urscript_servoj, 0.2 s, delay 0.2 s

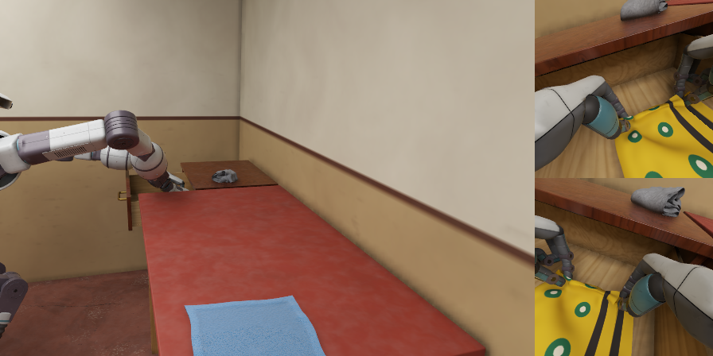R joints -26 135 34 97 49 -36 120, 895 -336 655, 17 26 -95, 84 -54 0, 0, tips 21 48 153, 25 68 154, 9 55 82. L joints 120 4 -92 46 98 -43 9, 978 -203 653, -19 -27 -95, -83 55 1, 0, tips 22 -48 152, 25 -70 154, 9 -55 82. Torso joints 206. Base. Camera -437 -1889 1379, 77 58 -26, 61 -79 4
servoj([-0.4477, 2.3539, 0.5915, 1.6975, 0.8615, -0.6217, 2.0920]) # right
rq_move(255) # right
set_thumb([0.021, 0.048, 0.153]) # right
set_index([0.025, 0.068, 0.154]) # right
set_middle([0.009, 0.055, 0.082]) # right
servoj([2.0964, 0.0674, -1.6048, 0.8084, 1.7114, -0.7418, 0.1636]) # left
rq_move(255) # left
set_thumb([0.022, -0.048, 0.152]) # left
set_index([0.025, -0.070, 0.154]) # left
set_middle([0.009, -0.055, 0.082]) # left
set_torso([0.206])
set_base([0.000, 0.000, 0.0000])

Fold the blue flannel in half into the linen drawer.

servoj([-0.4456, 2.3534, 0.5913, 1.6960, 0.8611, -0.6224, 2.0915]) # right
rq_move(217) # right
set_thumb([0.021, 0.031, 0.153]) # right
set_index([0.022, 0.085, 0.155]) # right
set_middle([0.009, 0.053, 0.092]) # right
servoj([2.0980, 0.0669, -1.6043, 0.8079, 1.7069, -0.7380, 0.1631]) # left
rq_move(217) # left
set_thumb([0.022, -0.032, 0.153]) # left
set_index([0.022, -0.084, 0.155]) # left
set_middle([0.008, -0.055, 0.092]) # left
set_base([0.000, 0.000, 0.0003])
